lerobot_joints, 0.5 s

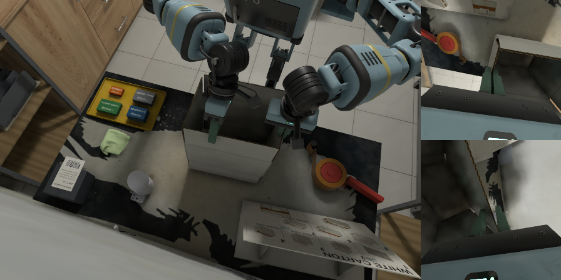R joints 123 -2 -91 64 72 -77 -30, 640 71 1082, 52 7 -85, 84 13 53, 22. L joints 130 38 -100 86 104 -93 55, 548 232 1067, -2 1 -100, 14 -99 -1, 2. Torso joints 440. Base. Camera 901 200 1727, -35 -19 -92, -43 90 -2
{"right_j1.pos": 123.0, "right_j2.pos": -1.8, "right_j3.pos": -90.7, "right_j4.pos": 63.8, "right_j5.pos": 72.3, "right_j6.pos": -77.0, "right_j7.pos": -30.3, "right_grip.pos": 20, "left_j1.pos": 130.3, "left_j2.pos": 38.3, "left_j3.pos": -99.6, "left_j4.pos": 86.1, "left_j5.pos": 104.0, "left_j6.pos": -93.3, "left_j7.pos": 55.2, "left_grip.pos": 2, "t1.pos": 440.5, "forward.pos": 0.0, "left.pos": 0.0, "turn_left.pos": 0.0}

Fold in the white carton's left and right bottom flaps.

{"right_j1.pos": 122.9, "right_j2.pos": -1.9, "right_j3.pos": -90.6, "right_j4.pos": 63.7, "right_j5.pos": 72.4, "right_j6.pos": -77.2, "right_j7.pos": -30.4, "right_grip.pos": 20, "left_j1.pos": 130.3, "left_j2.pos": 38.5, "left_j3.pos": -100.0, "left_j4.pos": 87.3, "left_j5.pos": 102.7, "left_j6.pos": -92.6, "left_j7.pos": 55.9, "left_grip.pos": 28, "t1.pos": 440.4, "forward.pos": 0.0, "left.pos": 0.0, "turn_left.pos": 0.0}
